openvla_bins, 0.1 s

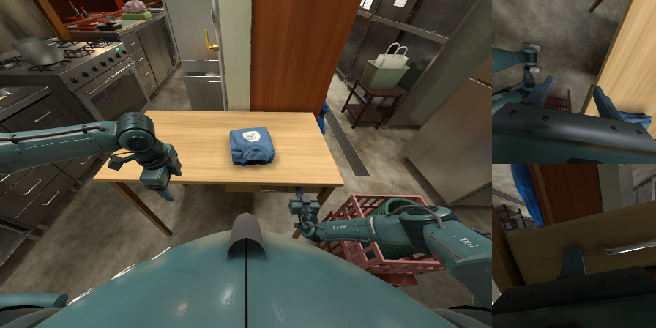R 237 116 748, 0 -59 81, -100 0 0, 0. L -216 62 492, 0 60 80, 0 -80 60, 77. Base. Head 0 49. Camera 1345, 0 -66 -75

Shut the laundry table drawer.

127 127 127 128 128 128 0 128 128 128 128 128 128 178 128 128 128 128 128
